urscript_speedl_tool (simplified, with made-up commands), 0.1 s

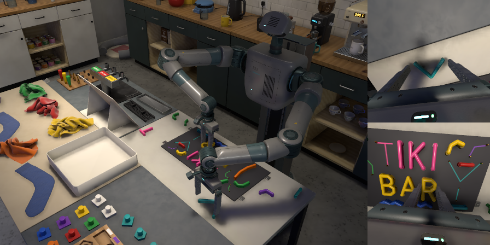R 111 1125 1404, 1 100 0, -60 0 80, 46. L 88 1117 989, 0 100 0, -55 0 84, 128. Base. Camera 1171, -1 57 82, 100 1 0

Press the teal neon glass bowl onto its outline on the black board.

right: speedl(in_tool([0.000, 0.000, 0.000, 0.00, 0.00, 0.00]), a=5)
right: rq_move(191)
left: speedl(in_tool([0.000, 0.000, 0.000, 0.00, 0.00, 0.00]), a=5)
left: rq_move(0)
set_base([0.000, 0.000, 0.00])
